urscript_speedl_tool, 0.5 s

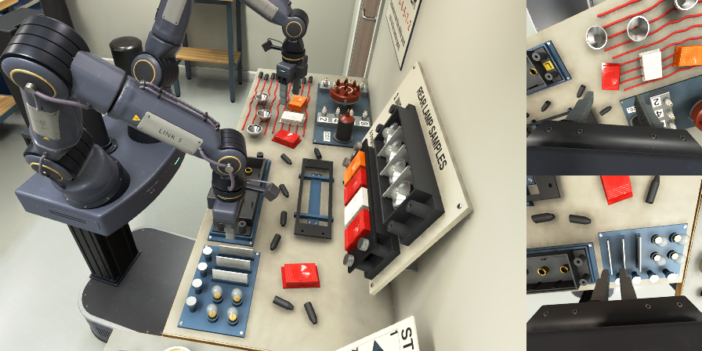R -56 652 536, 0 100 0, -16 0 -99, 16. L 97 605 1048, 0 100 -1, 56 1 83, 68. Base. Camera 773, 1 67 74, 100 -2 0

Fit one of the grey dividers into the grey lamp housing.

speedl(in_tool([0.015, -0.023, 0.045, -0.02, 0.00, -0.03]), a=5) # right
rq_move(218) # right
speedl(in_tool([0.047, 0.117, 0.068, 0.00, 0.00, 0.14]), a=5) # left
rq_move(98) # left
set_base([0.000, 0.000, 0.000])
